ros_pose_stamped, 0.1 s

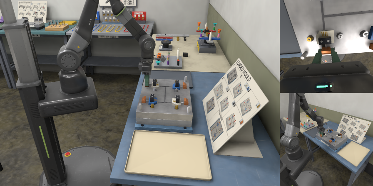R 453 -106 106, 0 0 -100, -40 -92 0, 30. Base. Camera 104 -1207 687, 23 84 -49, 96 -28 -2
pose: {position: {x: 0.4532, y: -0.1063, z: 0.1063}, orientation: {x: -0.979, y: 0.203, z: 0.001, w: 0.000}}
gripper: {position: 0.0297}
base: {forward: 0.0000, left: 0.0000, turn_left: 0.000}

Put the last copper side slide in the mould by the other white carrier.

pose: {position: {x: 0.4533, y: -0.1070, z: 0.1027}, orientation: {x: -0.979, y: 0.203, z: 0.001, w: 0.000}}
gripper: {position: 0.0187}
base: {forward: -0.0001, left: 0.0002, turn_left: 0.000}
